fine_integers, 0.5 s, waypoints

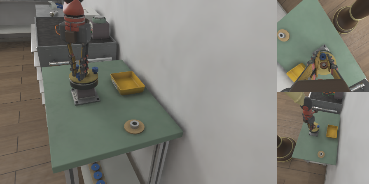R 615 200 142, 0 0 -100, -93 36 0, 22. Camera 662 -508 507, 22 81 -54, 97 -21 9
61484,20009,14216,17788,-25885,16,2211

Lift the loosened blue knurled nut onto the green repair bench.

61414,20065,14165,28718,-12694,32,5
